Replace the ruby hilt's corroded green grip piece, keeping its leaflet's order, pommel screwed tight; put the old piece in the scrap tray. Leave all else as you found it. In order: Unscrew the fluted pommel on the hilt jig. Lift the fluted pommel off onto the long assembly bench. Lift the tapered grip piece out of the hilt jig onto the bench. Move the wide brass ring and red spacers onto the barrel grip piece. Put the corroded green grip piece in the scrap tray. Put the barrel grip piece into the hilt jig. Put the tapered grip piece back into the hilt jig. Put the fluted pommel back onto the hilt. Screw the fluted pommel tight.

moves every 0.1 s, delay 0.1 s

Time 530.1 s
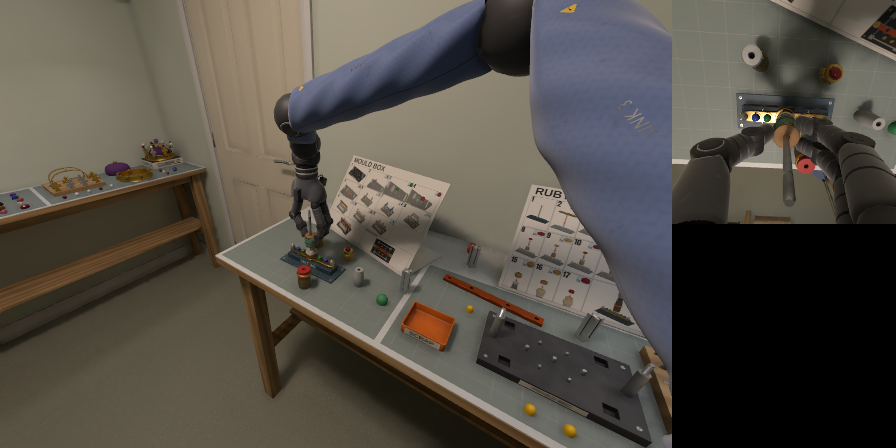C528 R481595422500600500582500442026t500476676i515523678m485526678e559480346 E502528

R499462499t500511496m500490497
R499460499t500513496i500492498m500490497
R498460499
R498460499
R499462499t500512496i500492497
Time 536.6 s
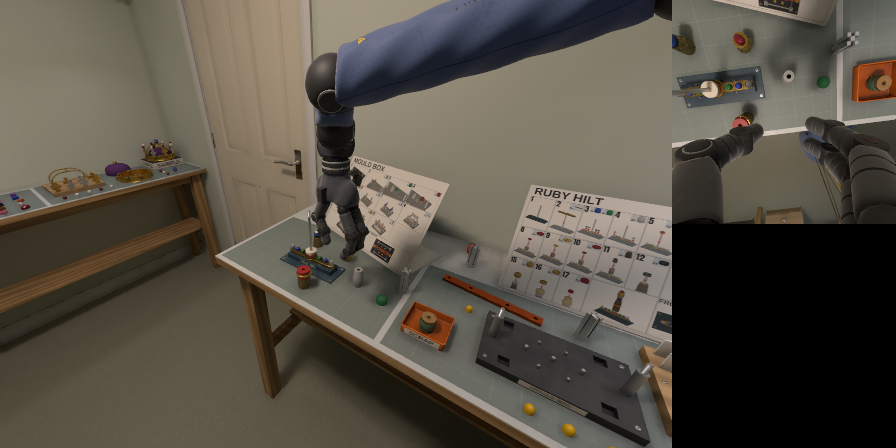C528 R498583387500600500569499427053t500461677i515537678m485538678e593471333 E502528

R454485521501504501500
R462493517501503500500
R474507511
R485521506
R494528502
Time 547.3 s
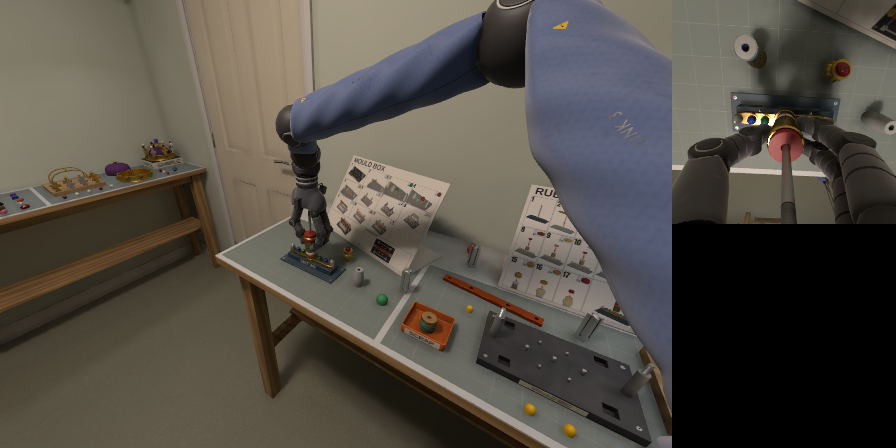C528 R480605421500600500582500442031t500472677i515526678m485526678e560486349 E502528

R499498499t500492500i500508500m500508500
R499492499t500490500i500510500m500509500
R499483499
R499470499t500496500i500504500m500504500
R499459500
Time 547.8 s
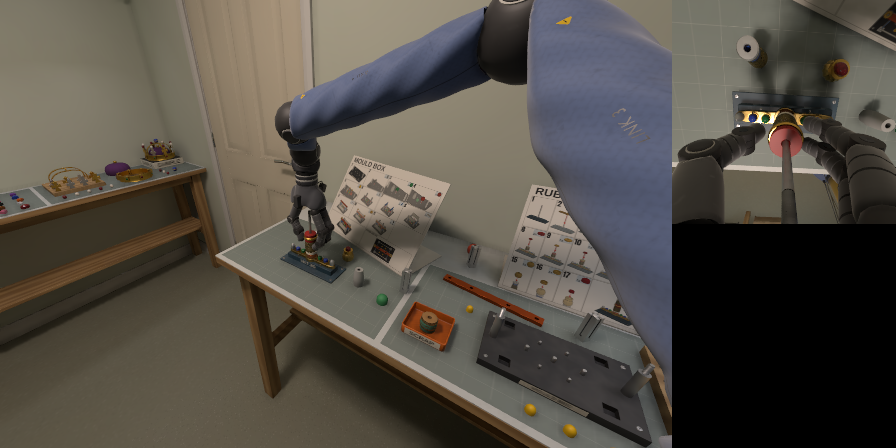C528 R480602421500600500582500442050t500463677i515535678m485535678e560484348 E502528

R499450500
R499448499
R499450500
R499455503
R500468511
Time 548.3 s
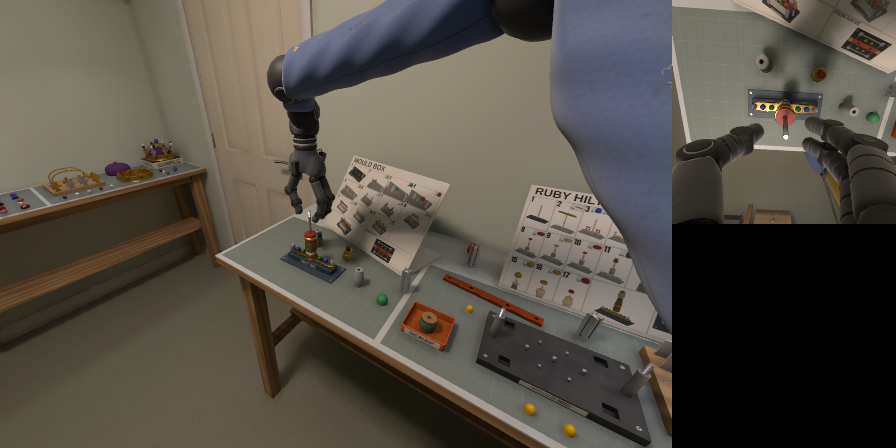C528 R481575422499600500582501442052t500462677i515536678m485536678e556471339 E502528

R501482522
R503495537
R504501549
R504506549
R503510542
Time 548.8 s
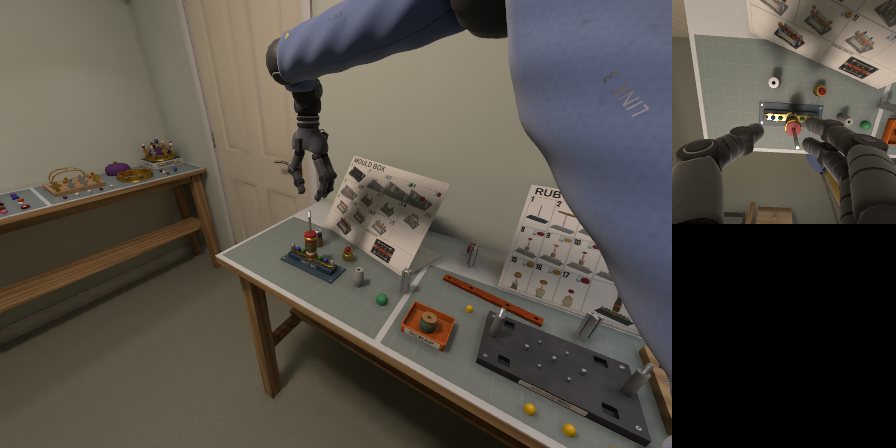C528 R482569439499600499582500442052t500462677i515536678m485536678e539478342 E502528

R503517528
R502524515
R501528505
R501530501
R499531499
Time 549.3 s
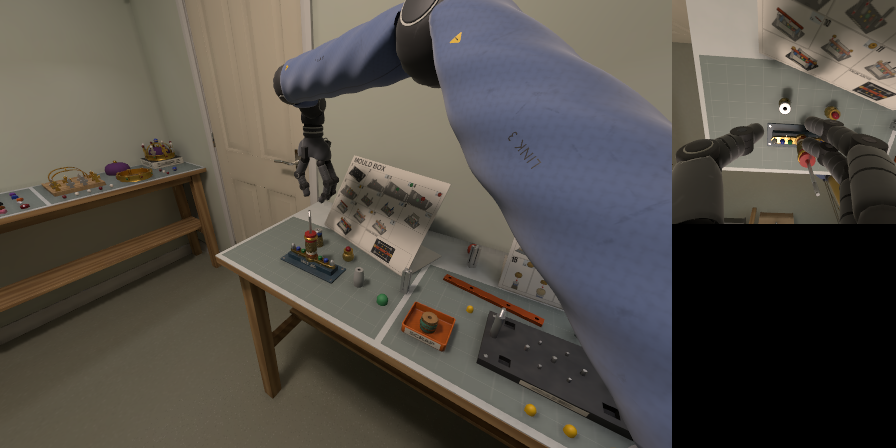C528 R484581450500600499582500442052t500462677i515536678m485536678e536488348 E502528

R499531499e511523515
R499529499e510523514
R500529498e507521513
R499524498
R499518498
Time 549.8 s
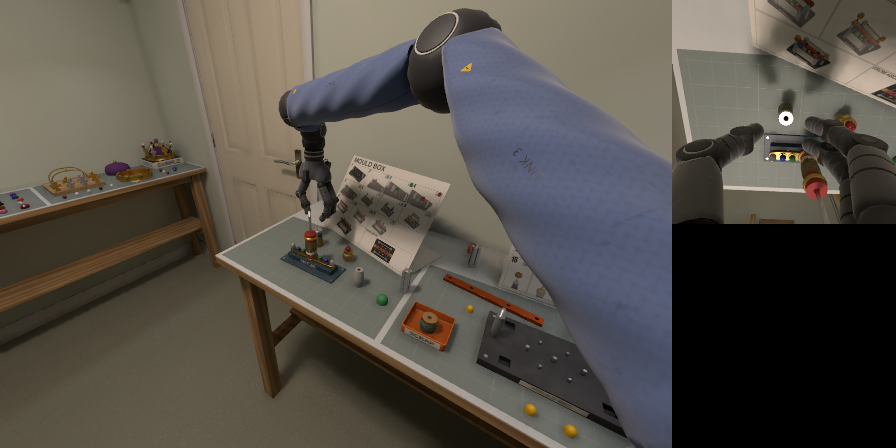C528 R484597450500600500582500442052t500462677i515536678m485536678e541496354 E502528

R499509498
hold
R499499499
hold
hold
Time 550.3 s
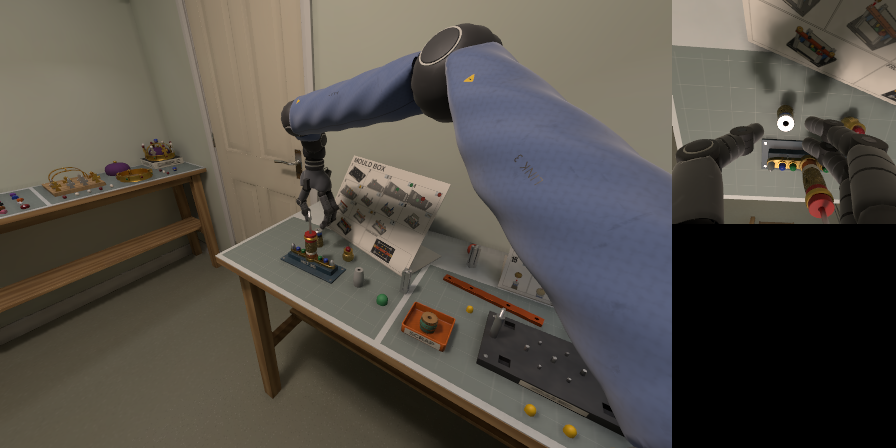C528 R484601450500600500582500442052t500462677i515536678m485536678e542497354 E502528

R500505499
R500512499
R500522499
R500529499
R500529499
R499525498e503521509
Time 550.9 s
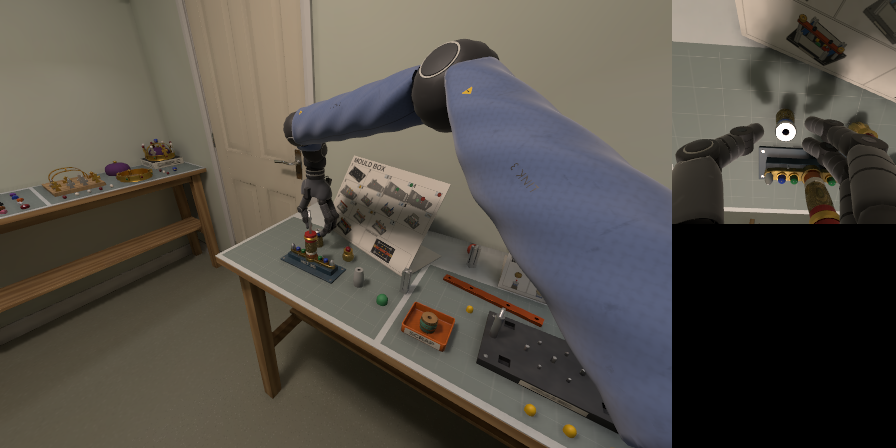C528 R484612451500600500582500442052t500462677i515536678m485536678e544504358 E502528

R499518498e503521509
R499513498e502519508
R500506499e499513505
hold
hold
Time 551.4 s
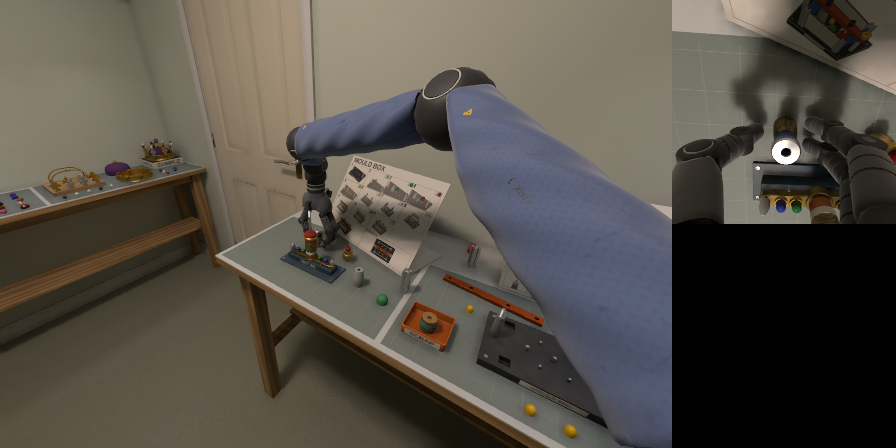C528 R484619450500600500582500442052t500462677i515536678m485536678e547509360 E502528

hold
hold
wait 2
Rt500506500i500494500m500495500
hold
Rt500506500i500494500m500495500
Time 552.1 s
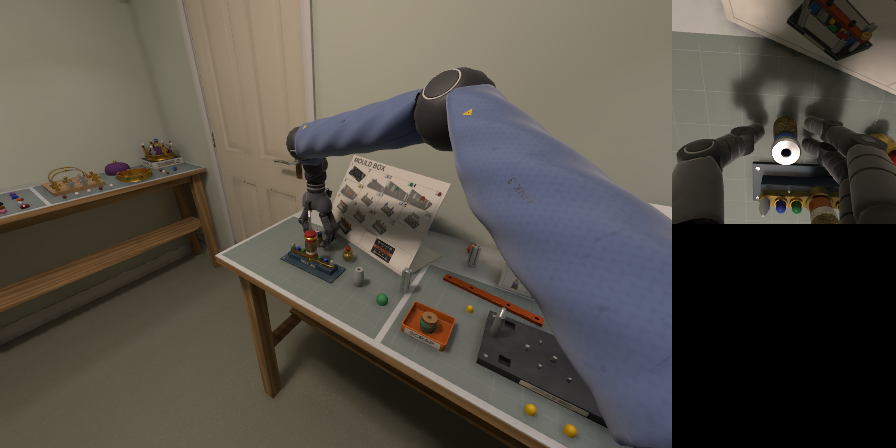C528 R484619451500600500582500442044t500466677i515533678m485533678e547509360 E502528

Rt500506500i500494500m500495500
R499499499t500506500i500494500m500495500
Rt500506500i500494500m500495500
Rt500506500i500494500m500495500
Rt500506500i500494500m500495500
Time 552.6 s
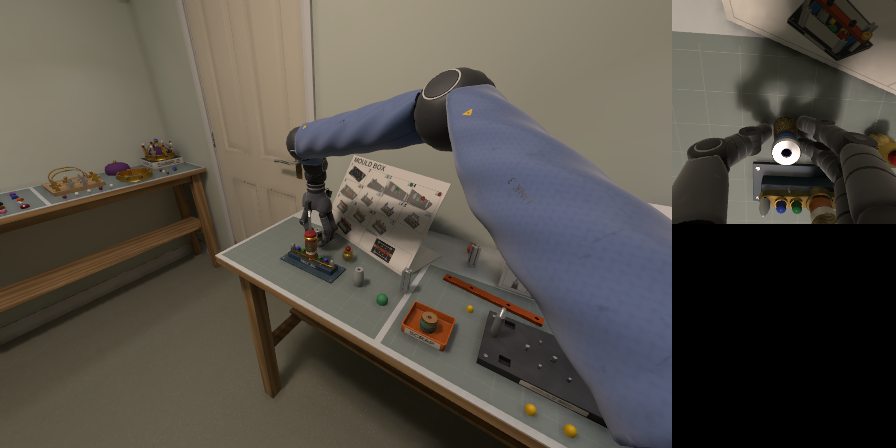C528 R484619451500600500582500442030t500473677i515525678m485527678e547509360 E502528

Rt500506500i500494500m500495500
Rt500501500i500499500m500495500
Rt500503499i500498499m500499500
Rt500507497i500494498m500497499
Rt500512496i500491497m500494498
Rt500513495i500490497m500492497
R499496498t500512496
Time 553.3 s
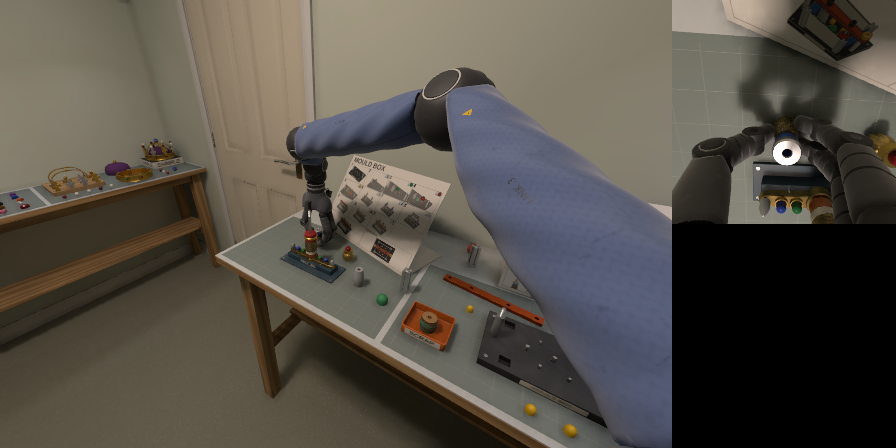C528 R484619451500600500582500442022t500477677i515522679m485523678e546509360 E502528

R499490498
R499480499
R499470499
R499459499
R500450499t500513495i500489496m500491497
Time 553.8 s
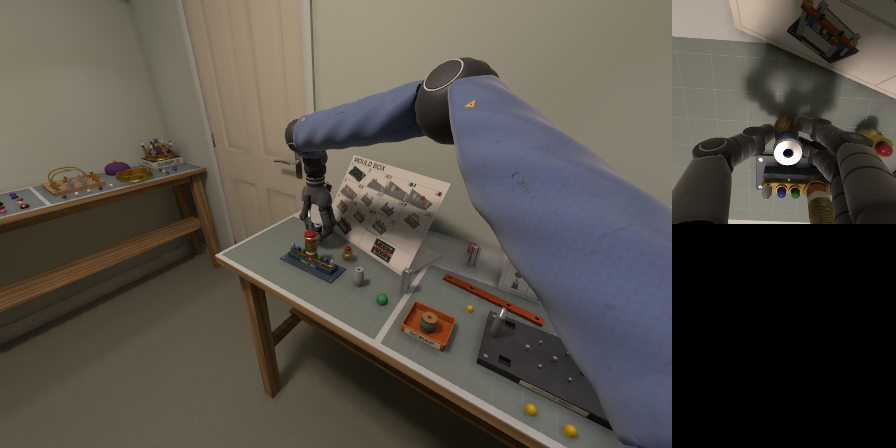C528 R484610450500600500582500442021t500478677i515521678m485522678e545503357 E502528

R499444499t500512496
R499443499
R498445498
R498450497
R498459490
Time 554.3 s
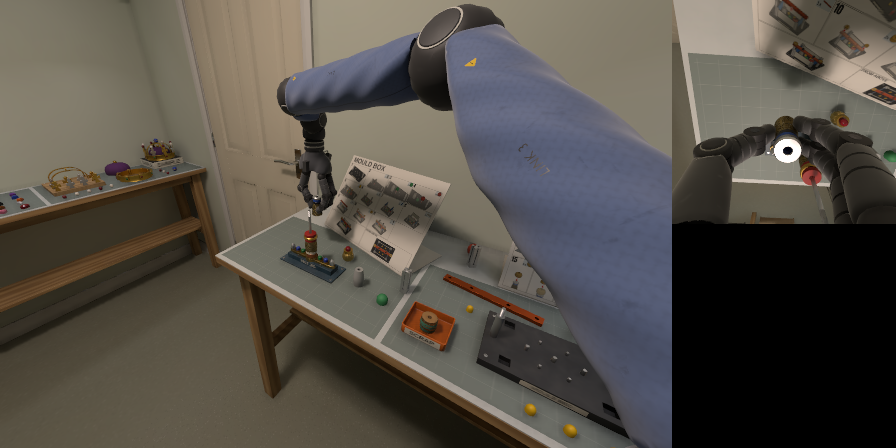C528 R484582450500600500582501442020t500479677i515521678m485522678e538490350 E502528

R497469481e499477486
R497477468e514471484
R496480456
R495483452
R495484455
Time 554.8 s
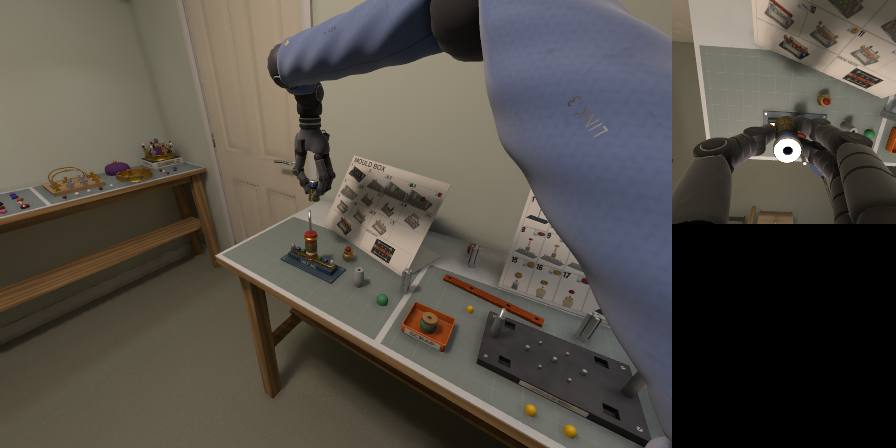C528 R483569438500600501582500442020t500479677i515521678m485522678e545477342 E502528

R495489463
R496498474
R497507485
R498511493
R498509498
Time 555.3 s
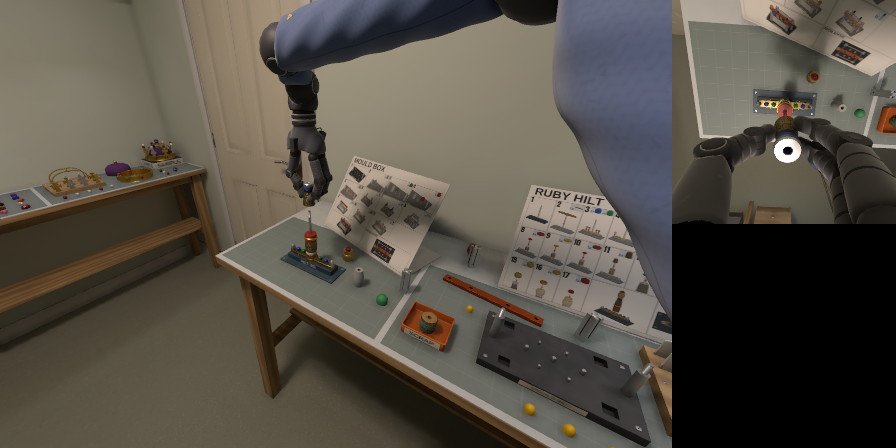C528 R481567421500600501582500442020t500479677i515521678m485522678e557471339 E502528

hold
R499499498
hold
hold
hold
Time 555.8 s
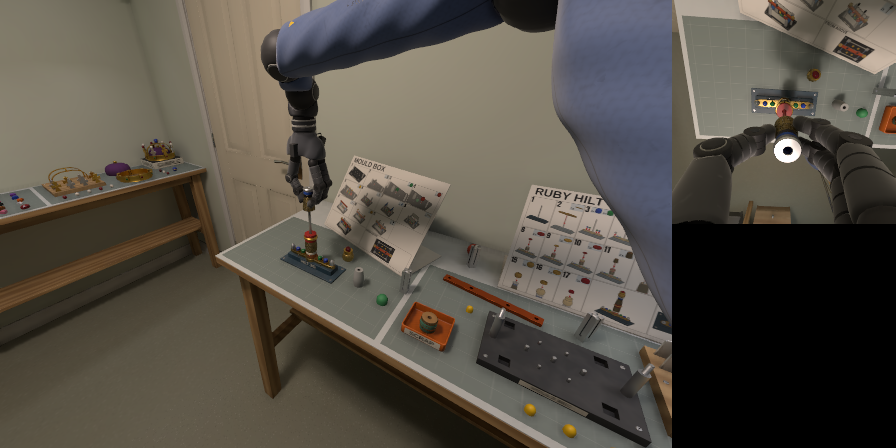C528 R481569421500600500582500442020t500479677i515521678m485522678e557472339 E502528

R499500500500499499500
R499502500
R499503500500500499500
R499504500
R499503499
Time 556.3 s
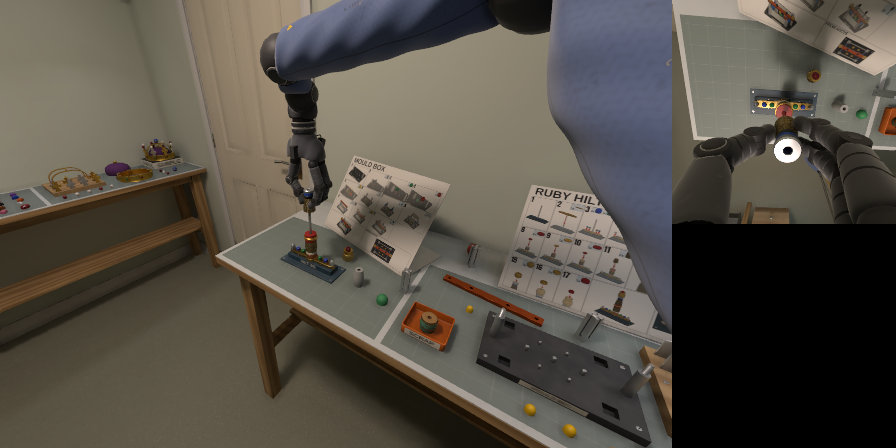C528 R481571421501600500582499443020t500479677i515521678m485522678e556472340 E502528

R499503498
hold
hold
Ri500491497m500490496
hold
R499499499
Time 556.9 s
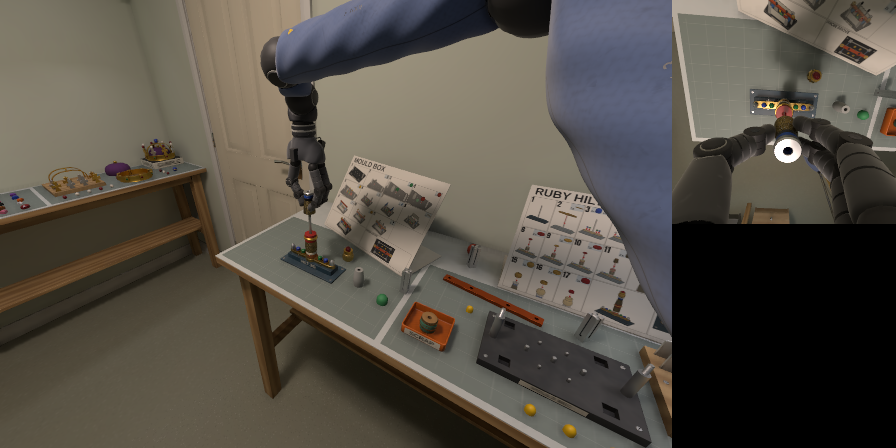C528 R481572421501600500582499443020t500479677i515521678m485522678e556473340 E502528

R499503499
R499508498
R499513498
R499515499
R499513499
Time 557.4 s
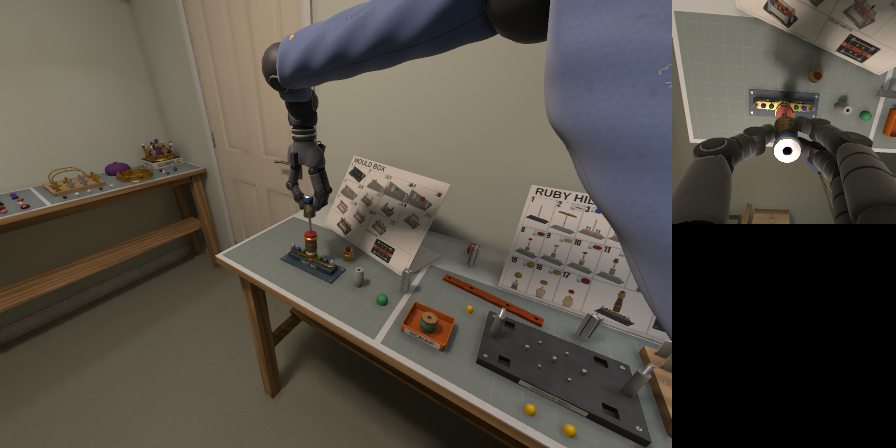C528 R481576421501600500582499443020t500478677i515521678m485522678e558476342 E502528

R500509498
R500507498
R499507498
R499507498
R499507499
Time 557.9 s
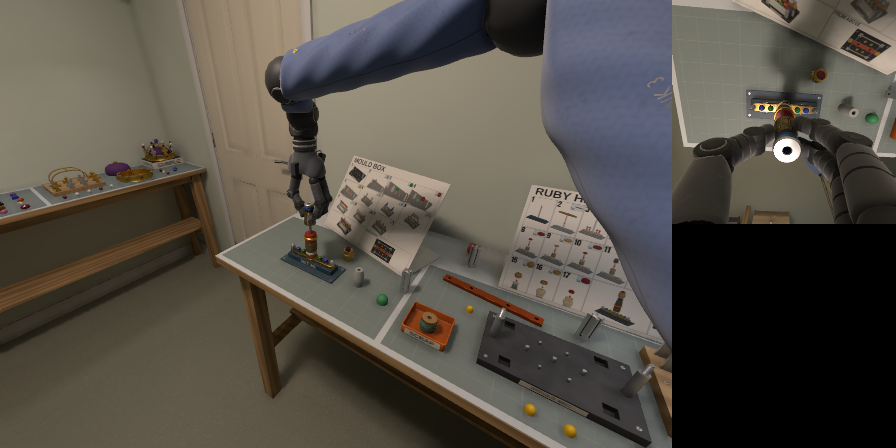C528 R481582421501600500582499443020t500478677i515520678m485522677e559478344 E502528

R499507499
R499507498
R500507498
R500507499
R499507499
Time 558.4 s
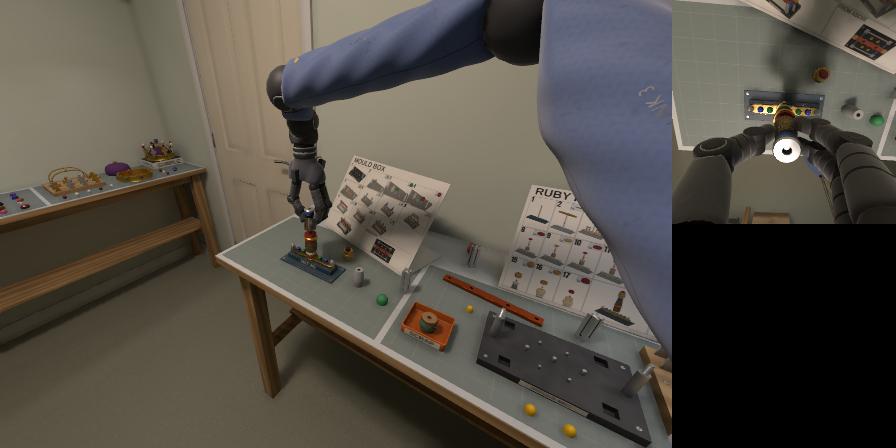C528 R481586421501600500582499443020t500478677i515520678m485522677e560480346 E502528

R499507498
R499505498
R500503499
hold
hold
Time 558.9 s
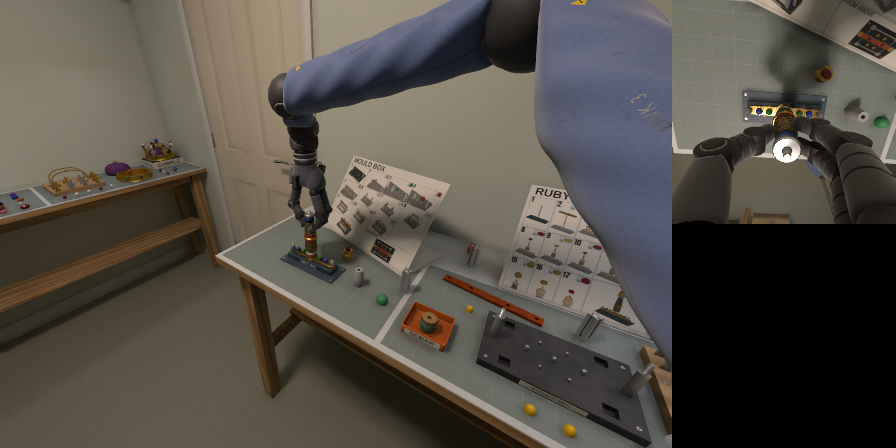C528 R481589421501600500582499443020t500478677i515520678m485522677e560482346 E502528

R499499498
hold
Rt500509497i500494498m500493498
Rt500503499i500498499m500498499
Rt500499500i500501500m500501500
Rt500498500i500502500m500502500
Rt500497500i500503500m500503500
Rt500496500i500504500m500504500
R499498499t500487499i500512500m500512500
R499492499t500487499i500513500m500512500
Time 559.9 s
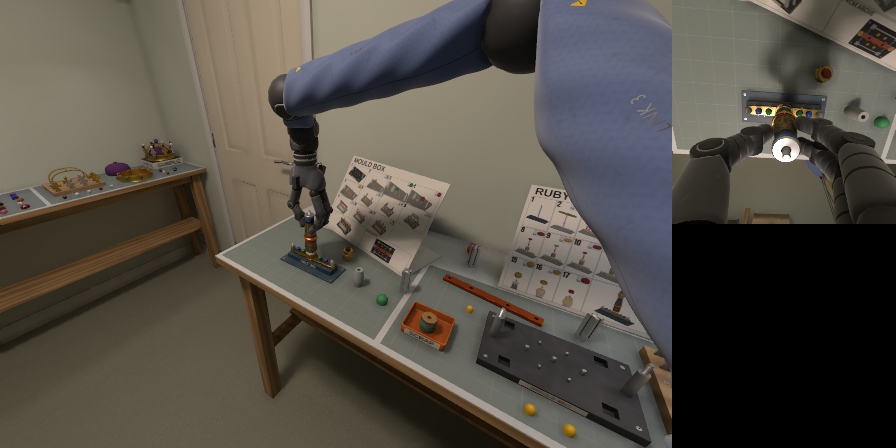C528 R481589421501600500582499443028t500474677i515524678m485525678e560482347 E502528

R499483499m500509500
R499469499t500497500
R499459499
R502458500e486481486
R507466501
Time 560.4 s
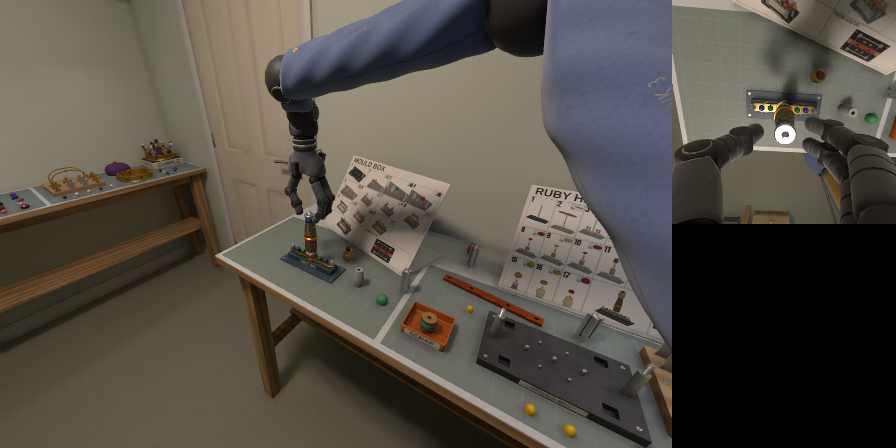C528 R481578421501600500582500443052t500462676i515536678m485536678e558476343 E502528

R520478505
R534491508
R547499511
R551503511500500501500
R543510508
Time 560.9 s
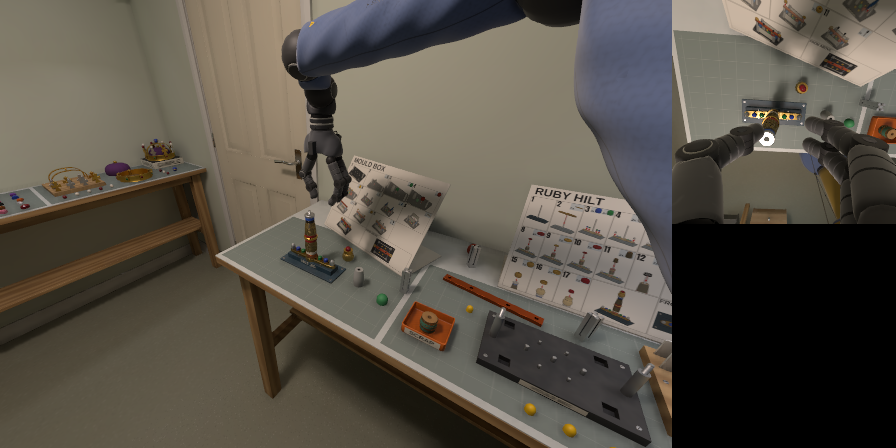C528 R498569426501600500582500443052t500462676i515536678m485536678e569471338 E502528

R529517505
R514524503
R505528501
R501530499
R500530499
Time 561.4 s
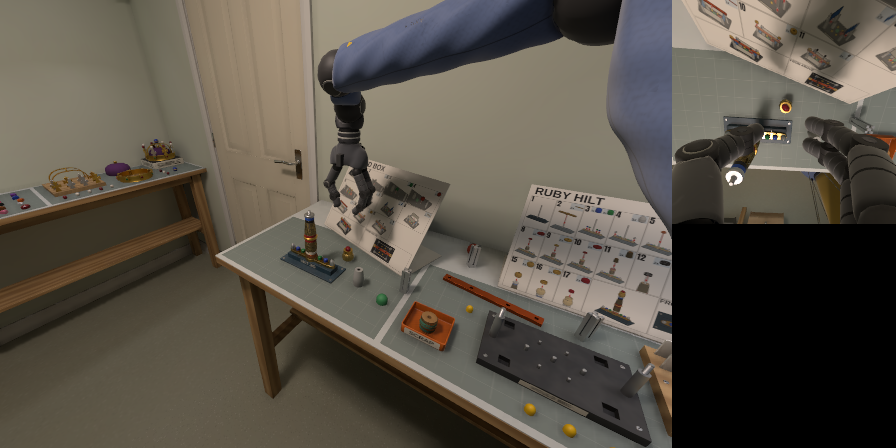C528 R509581428500600500582500443052t500462676i515536678m485537678e578477342 E502528

R499529499
R499531498
R499530498e503516510
R499529499
R499524499
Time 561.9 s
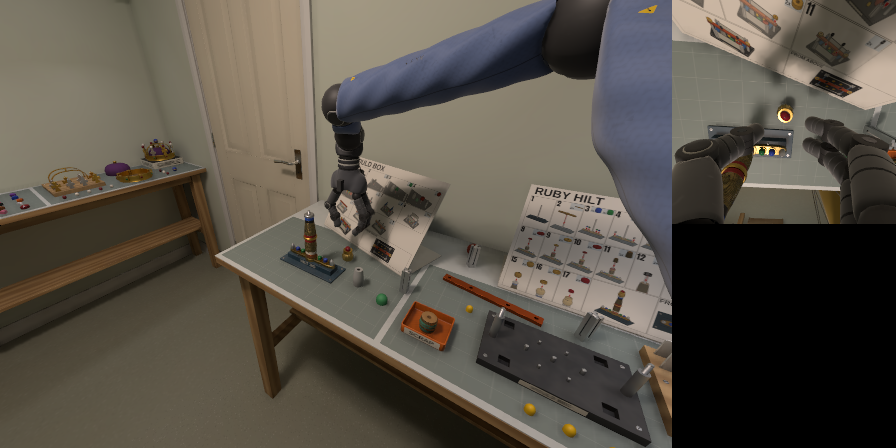C528 R509597428500600500582500443052t500462676i515536678m485537678e580485347 E502528

R500519498
R500510498
R499502499
hold
hold
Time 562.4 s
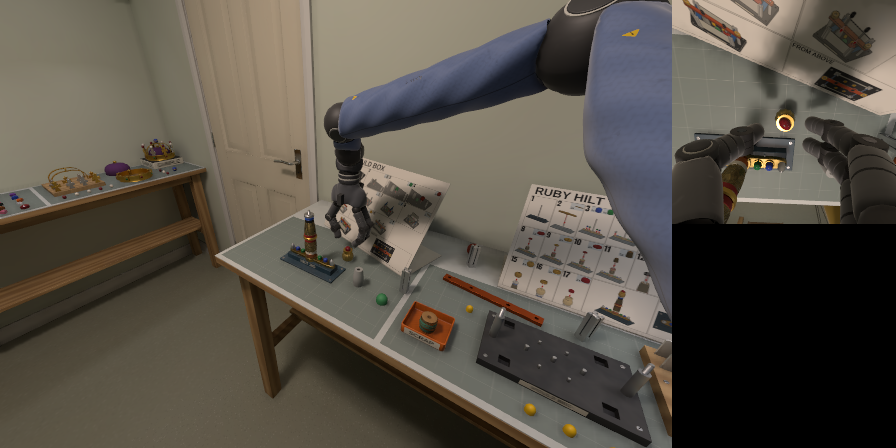C528 R509605428500600500582500443052t500462676i515536678m485537678e581488349 E502528

hold
R498507499
R498516498
R499526498
R499530499
R499526498
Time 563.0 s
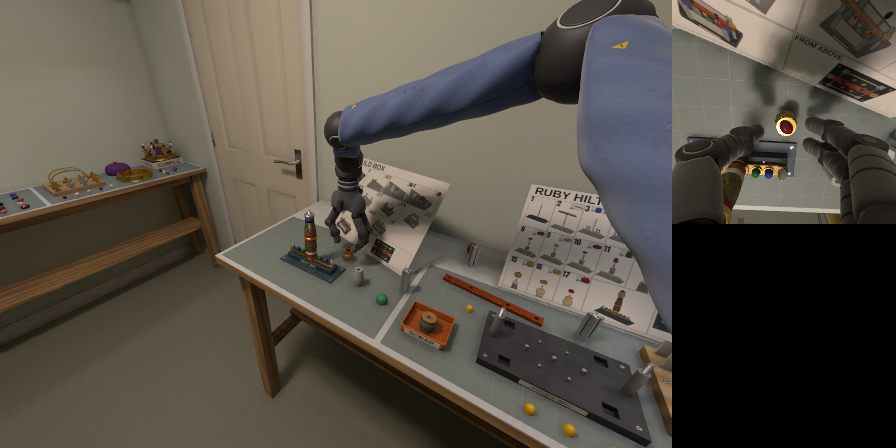C528 R509611428500600500582500443052t500462676i515536678m485537678e581492351 E502528

R499519498
R499508498
R499502499
hold
hold
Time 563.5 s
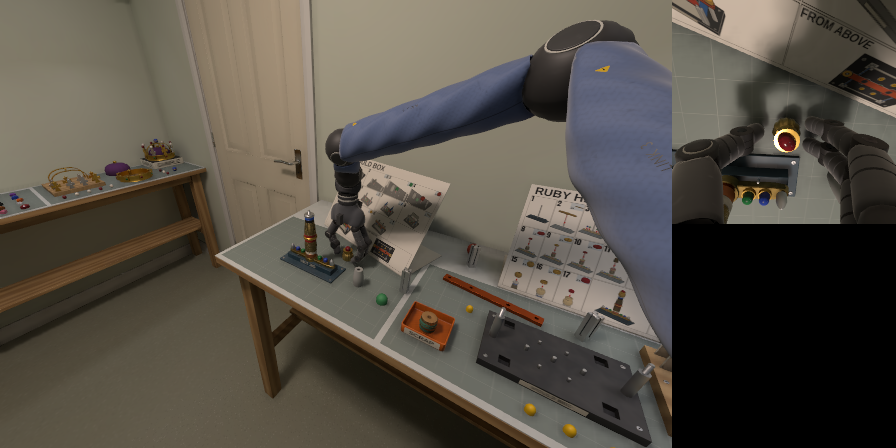C528 R509620428500600500582500443052t500462676i515536678m485537678e582497353 E502528

hold
Rt500505500i500495500m500496500
hold
Rt500505500i500495500m500496500
Rt500505500i500495500m500496500
Rt500505500i500495500m500496500
Rt500505500i500495500m500496500
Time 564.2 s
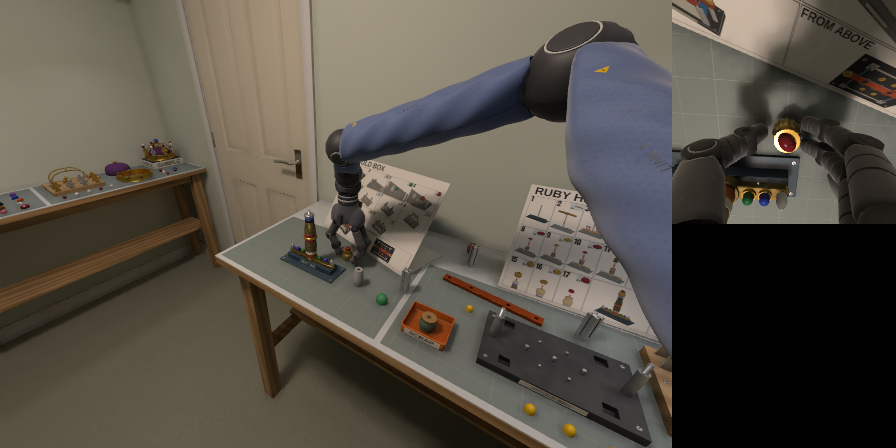C528 R509620428500600500582500443039t500469676i515530678m485532678e582497353 E502528

Rt500505500i500495500m500496500
Rt500505500i500495500m500496500
Rt500505500i500500499m500496500
Rt500499500i500501500m500496501
Rt500501499i500498499m500501500
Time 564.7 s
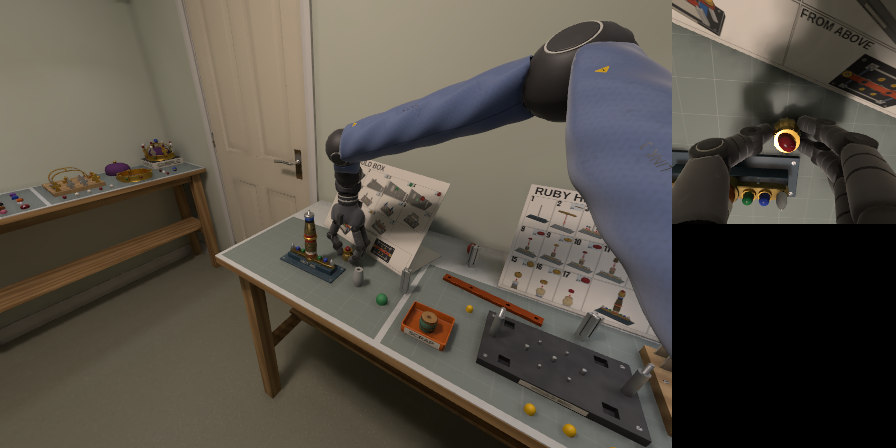C528 R509620428500600500582500443030t500474677i515528678m485527678e582497353 E502528

Rt500511496i500489497m500493498
Rt500521492i500482495m500486495
hold
R499495499
R499489499t500519493m500486496
R499478499t500521492i500482494m500485495
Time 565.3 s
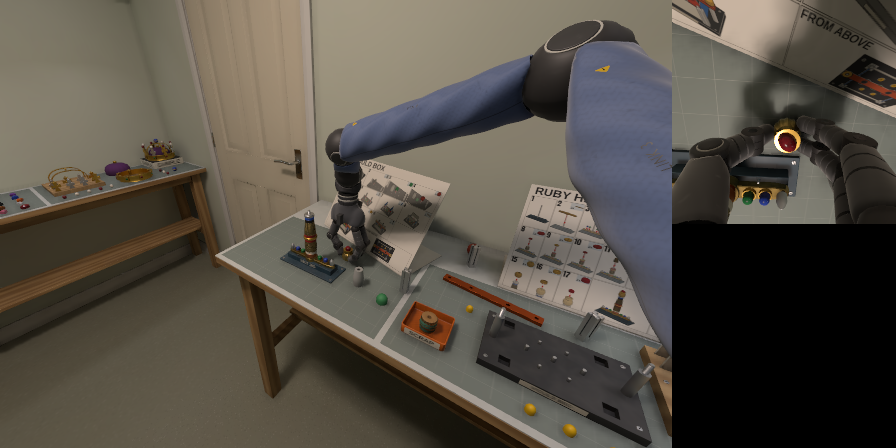C528 R509619428500600500582500443026t500476676i515525678m485525678e582497353 E502528

R499466499t500523490i500480493m500483494
R499453499t500525489i500478492m500480493e493476488
R499444499t500526489i500477492
R498437499
R498438499
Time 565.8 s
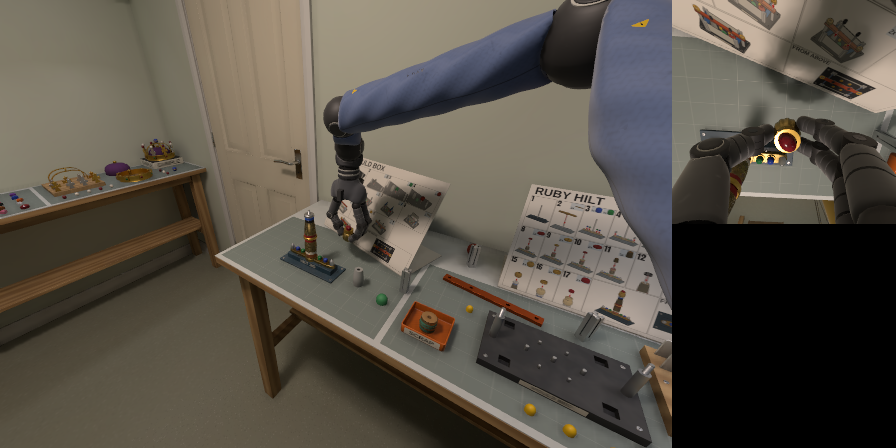C528 R509594428500600500582501443025t500477676i515525678m485525678e580483345 E502528

R497442499
R496449499
R489460497500493499500
R480473494500480499500
R475484492500470499500
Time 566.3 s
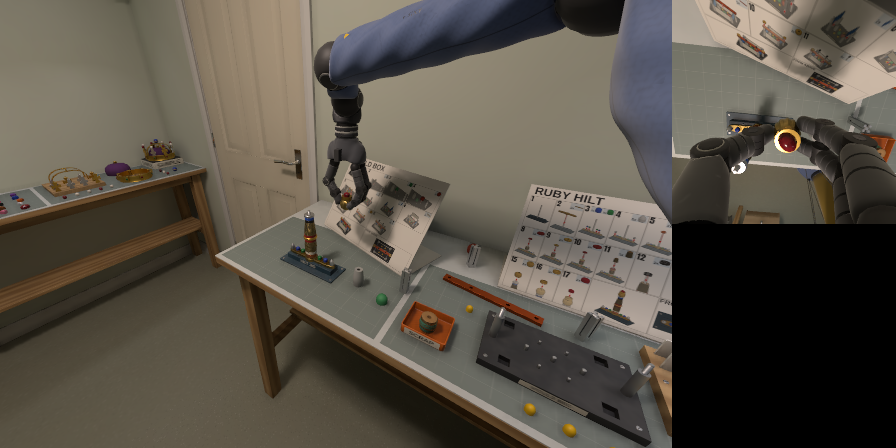C528 R504571427500600500589500454025t500477676i515525678m485525678e572471338 E502528

R476489493500466500500e474487492
R479492494499465500500e476488492
R480492494500464500500e477489492
R480492494500464501500e478490492
R480492494500464501500e482495495
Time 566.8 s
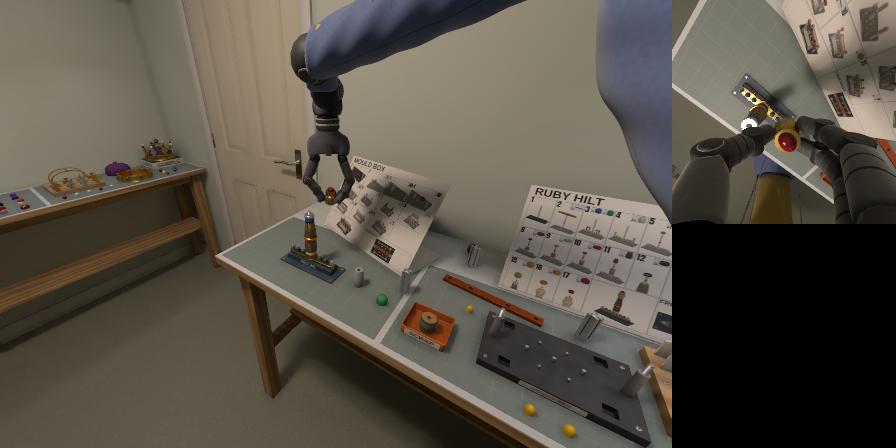C528 R493568424500600500598500518025t500477676i515525678m485525678e560463332 E502528

R479491493500465500500e484499499
R477491493500465500500
R477494493500470500500
R479500493500479500500
R485506495500488501500
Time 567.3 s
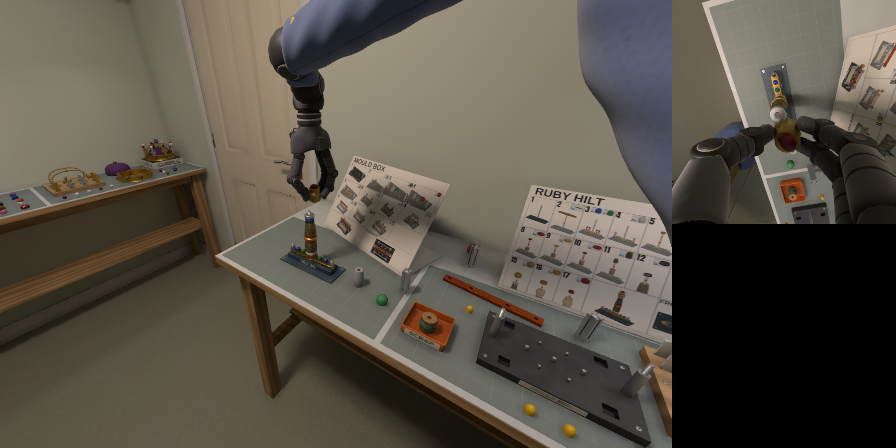C528 R483566421501600500574499568025t500477676i515525678m485525678e551461329 E502528

R493509498
R498508499
hold
hold
R499498498
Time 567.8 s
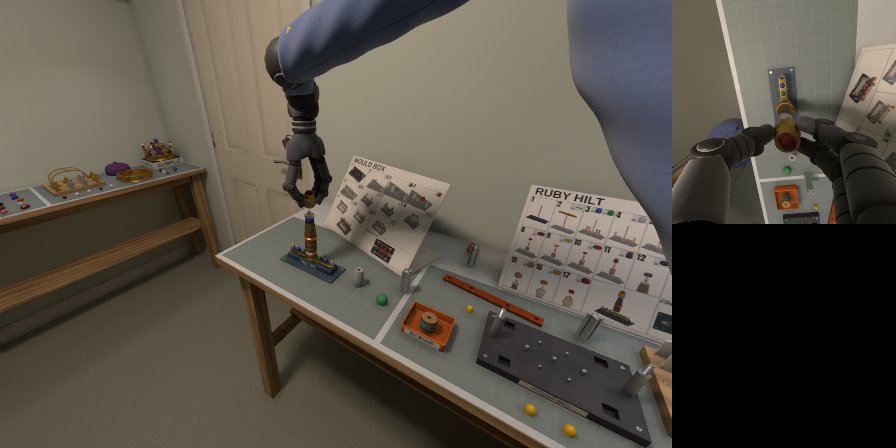C528 R481570420500600500571500571025t500477676i515525678m485525678e551462330 E502528

hold
hold
R499498499
hold
hold
R498500498
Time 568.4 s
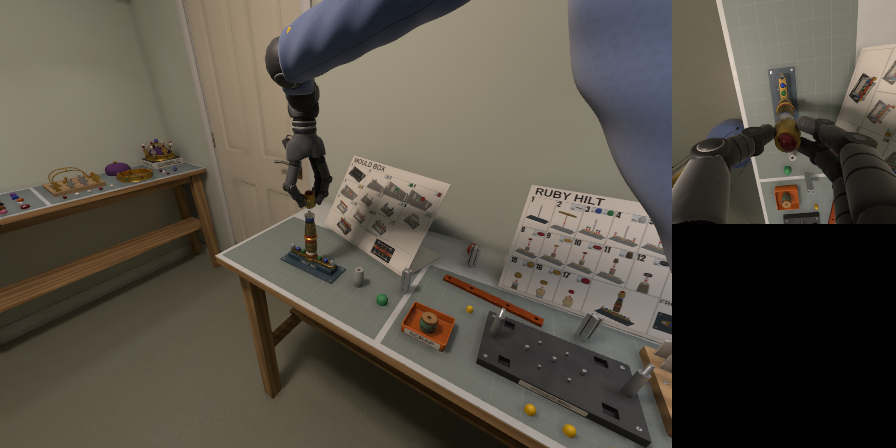C528 R481570420500600500571500570025t500477676i515525678m485525678e551462331 E502528

R498502498
R498504499
R499504499
R499504499
R499502499
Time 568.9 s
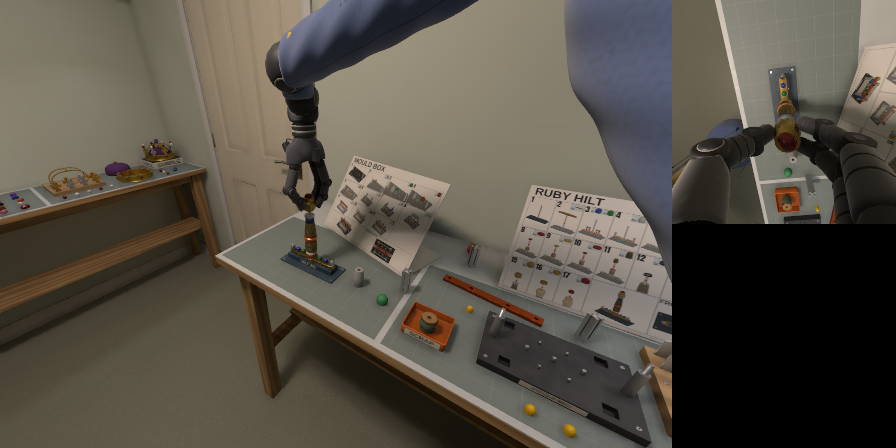C528 R481573420500600500571500570025t500477676i515525678m485525678e552463332 E502528

Rt500525489i500478492m500480492
hold
hold
R499500499
R499501499500502499500
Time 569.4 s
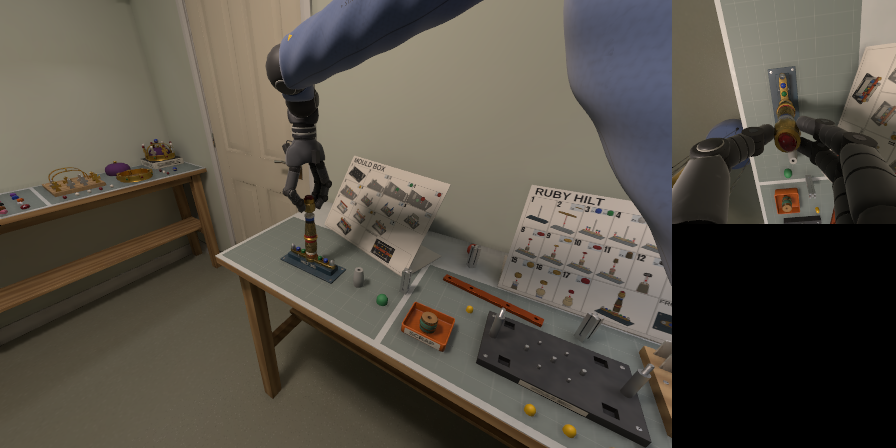C528 R481573420500600500571500570025t500477676i515525678m485525677e552464332 E502528

R499500499500516499500
R498499499501533500500
R498498500501545500500
R498498500500552500500
R498498500500555499500
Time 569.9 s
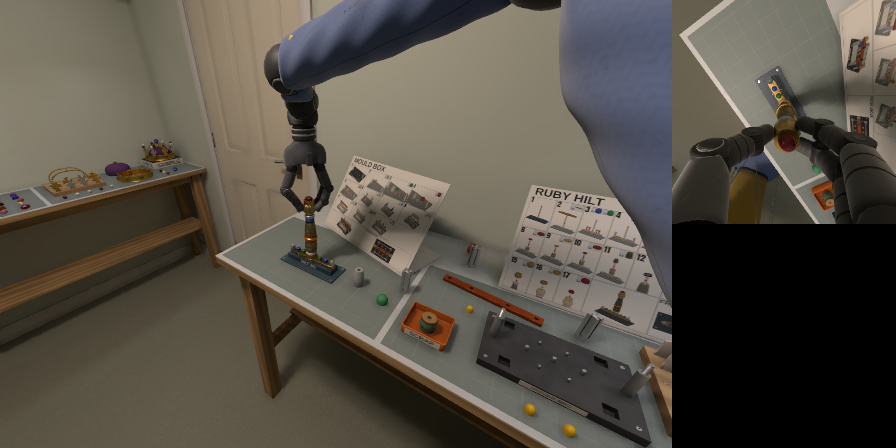C528 R480574421500600501599500517025t500477676i515525678m485525677e556469337 E502528

R499498501500555499500
R499498500500553500500
R500498500500553500500
R500498500500552499500
R500498500500552499500
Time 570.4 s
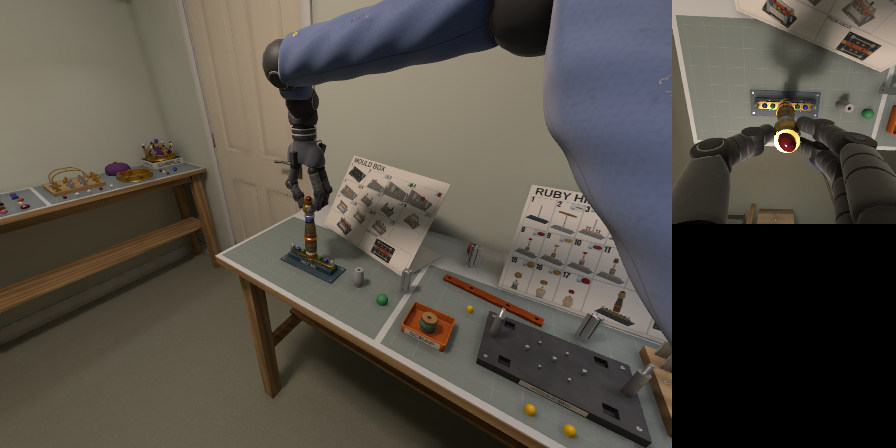C528 R480574421500600501568500427025t500477676i515525678m485525677e560479345 E502528

R500498499500552499500e502516510
R501498499500551500500
R501499499500550499500
R501499498500549499500e499510506
R500498498500547499500e498504502
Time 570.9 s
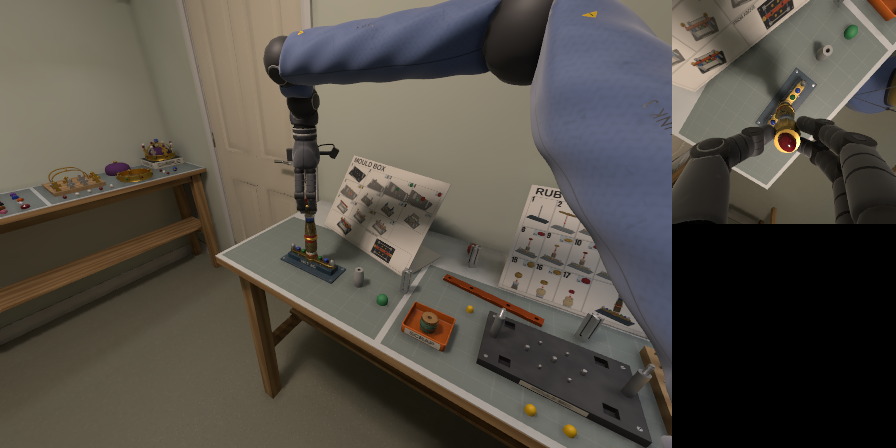C528 R481574422500600500480501402025t500477676i515525678m485524677e563485349 E502528

R501498498500547500500e499503502
R501499498500548500500e499503502
R500498497500548499500e498502501
R500498497500548499500e498502501
R500499497500548499500e499502501
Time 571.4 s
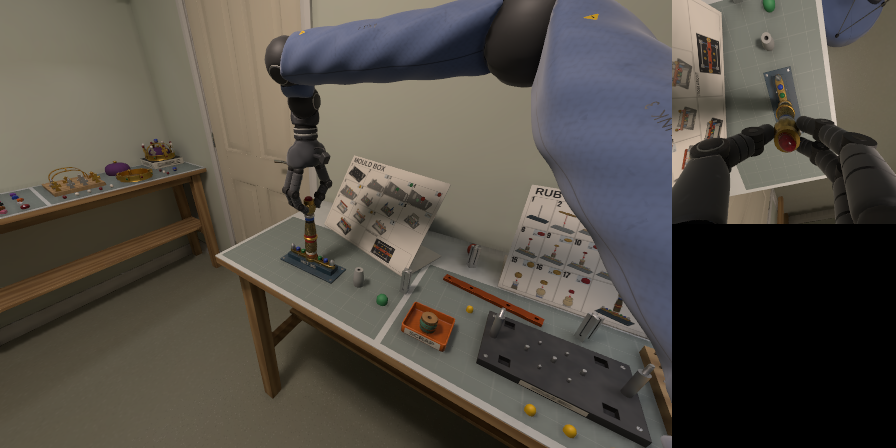C528 R482574421500600500411500453025t500477676i515525678m485524677e564486349 E502528

R500498497500547499500e499502500
R500498496500548499500e499502501
R499499496501548499500e499502501
R499499496501548499500e499502501
R499498496500547500500e498502501
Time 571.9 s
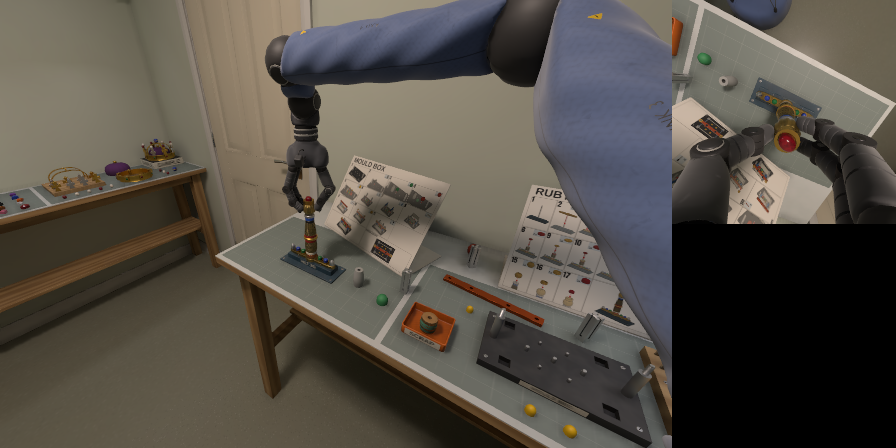C528 R482574421500600501405500531025t500477676i515525678m485525677e564485349 E502528

R498498497500547500500e497502501
R498499497500548499500e496502501
R498498497500546499500e493494497
R498498497500542499500e489483490
R498498498500529499500e490485490
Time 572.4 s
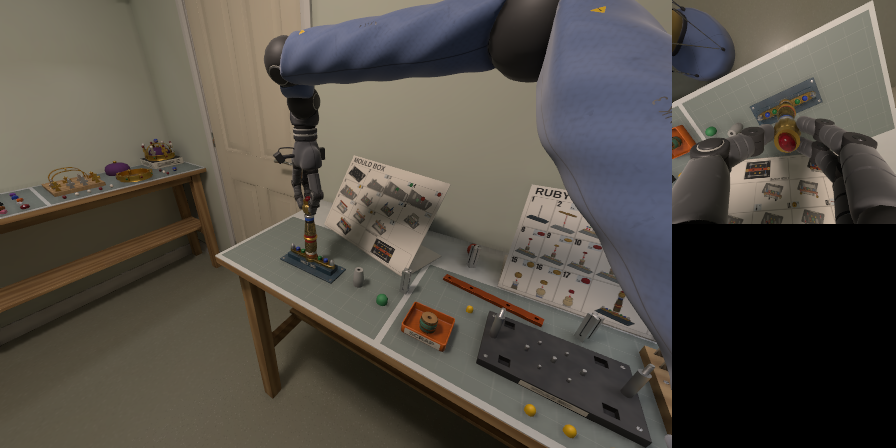C528 R481574420500600500469500595025t500477676i515525678m485525677e563482346 E502528

hold
R499498498500502500500
hold
R499499498t500523490i500480493m500481493
Rt500511496i500491497m500491497e495499499
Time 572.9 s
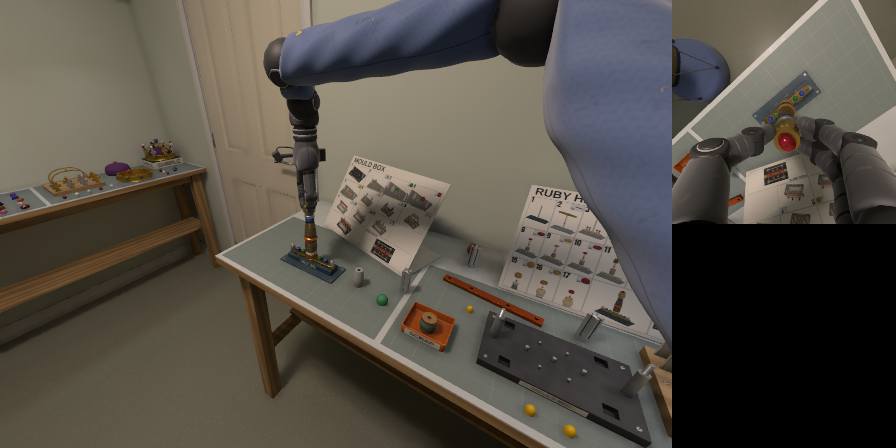C528 R481574420500600501479500598025t500477676i515525678m485525677e563480345 E502528

Rt500499500i500501500m500501500e493496497
Rt500498500i500502500m500502500
Rt500497500i500502500m500502500
R499499500500487500500t500496500i500503500m500503500
R499499500500471500500t500491500i500507500m500507500e492493495
